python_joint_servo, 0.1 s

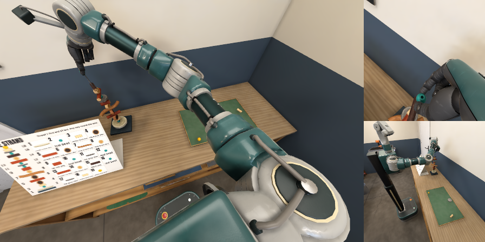R joints 84 6 -54 61 57 -77 43, 700 114 410, -7 33 -94, 99 17 -1, 5, tips 15 32 125, 16 61 125, 7 43 70, -10 41 62, -21 40 57. Torso joints 728. Base. Head -28 55. Camera 119 -35 689, 51 -27 -82, -46 -89 0
arm.servo_j([1.468, 0.098, -0.947, 1.061, 0.993, -1.341, 0.755])
arm.gripper.move(0.005)
arm.move_thumb(0.015, 0.032, 0.125)
arm.move_index(0.016, 0.061, 0.125)
arm.move_middle(0.007, 0.043, 0.070)
arm.move_ring(-0.010, 0.041, 0.062)
arm.move_little(-0.021, 0.040, 0.057)
torso.move(0.728)
base.move(0.000, 0.000, 0.000)
head.move(-0.481, 0.955)

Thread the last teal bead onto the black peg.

arm.servo_j([1.474, 0.086, -0.957, 1.039, 0.989, -1.351, 0.744])
arm.gripper.move(0.000)
arm.move_thumb(0.016, 0.036, 0.124)
arm.move_index(0.016, 0.056, 0.124)
arm.move_middle(0.007, 0.043, 0.071)
arm.move_little(-0.021, 0.039, 0.057)
head.move(-0.480, 0.955)
